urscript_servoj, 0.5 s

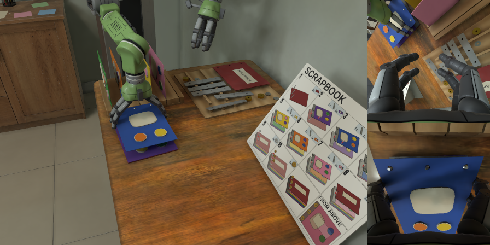R joints 2 22 30 32 31 -102 -54, 601 -217 36, 0 -2 -100, 10 99 -2, 126, tips 18 -87 138, 18 85 138, -18 85 138, -18 -87 137. L joints -7 -15 83 42 61 -120 7, 541 55 223, 15 -36 -92, -68 64 -36, 40, tips 18 28 146, 18 -28 146, -18 -28 146, -18 28 147. Torso joints 746. Base. Camera 1434 -484 654, -71 38 -59, 47 88 0
servoj([0.0270, 0.3904, 0.5265, 0.5632, 0.5360, -1.7869, -0.9414]) # right
rq_move(0) # right
set_thumb([0.018, -0.087, 0.138]) # right
set_index([0.018, 0.085, 0.138]) # right
set_middle([-0.018, 0.085, 0.138]) # right
set_ring([-0.018, -0.087, 0.137]) # right
servoj([-0.1239, -0.2667, 1.4449, 0.7312, 1.0604, -2.0935, 0.1282]) # left
rq_move(174) # left
set_thumb([0.018, 0.028, 0.146]) # left
set_index([0.018, -0.028, 0.146]) # left
set_middle([-0.018, -0.028, 0.146]) # left
set_ring([-0.018, 0.028, 0.147]) # left
set_torso([0.746])
set_base([0.000, 0.000, 0.0000])

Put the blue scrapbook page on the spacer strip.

servoj([0.0280, 0.4437, 0.4347, 0.5278, 0.4911, -1.6854, -0.9860]) # right
set_thumb([0.018, -0.057, 0.148]) # right
set_index([0.018, 0.045, 0.149]) # right
set_middle([-0.018, 0.042, 0.149]) # right
set_ring([-0.018, -0.045, 0.149]) # right
set_base([0.000, 0.000, 0.0005])
